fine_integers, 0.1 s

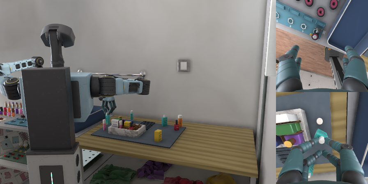R 476 -187 119, 0 0 -100, 52 85 0, 9, tips 19 -13 130, 19 12 131, -19 6 128, -19 -6 128. L 509 286 254, 0 0 -100, 0 -100 0, 112, tips 19 66 131, 19 -66 131, -19 -66 131, -19 66 131. Base. Camera -1180 -402 599, 98 1 -20, 0 -100 -2
47632,-18728,11879,8552,30179,0,907,1898,-1327,13021,1857,1200,13062,-1857,606,12816,-1857,-564,12840,50871,28580,25387,31412,-2,-41,11170,1855,6610,13104,1857,-6609,13104,-1857,-6608,13104,-1857,6614,13101,0,0,0

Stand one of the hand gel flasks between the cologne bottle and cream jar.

47136,-19551,17021,9495,29943,51,0,1898,-328,12646,1857,-363,12329,-1857,-222,12362,-1857,282,12382,50849,28604,25374,31414,0,-21,11170,1856,6610,13104,1857,-6609,13104,-1857,-6608,13104,-1857,6614,13101,3,-8,-4
